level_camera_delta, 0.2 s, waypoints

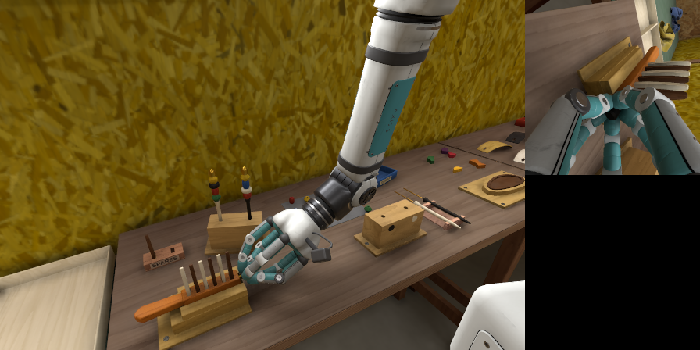R -49 378 338, -80 50 -34, -52 -27 81, 8, tips 0 -10 146, 11 -5 145, 8 12 146, -7 9 146, -11 -3 146. Base. Camera 424, -3 46 89, 100 7 0

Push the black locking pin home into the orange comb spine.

R500500500500500499526t500529476i462514464m476465461r524468462l538513462 B500500500
